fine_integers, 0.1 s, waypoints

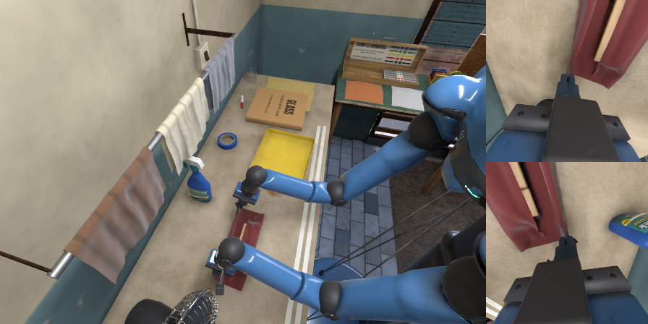R 619 -112 915, 28 -1 -96, 96 -3 28, 2. L 627 171 916, 29 -1 -96, -96 3 -29, 3. Base. Camera 449 448 1845, 18 -64 -75, -97 -26 -1
61863,-11250,91466,20956,20334,2882,236,62725,17057,91640,-20351,20989,-3042,263,0,0,0

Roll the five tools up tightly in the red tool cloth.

64129,-11307,89606,21322,20685,2312,566,65179,16973,89753,-20773,21406,-2401,539,-50,-16,-2
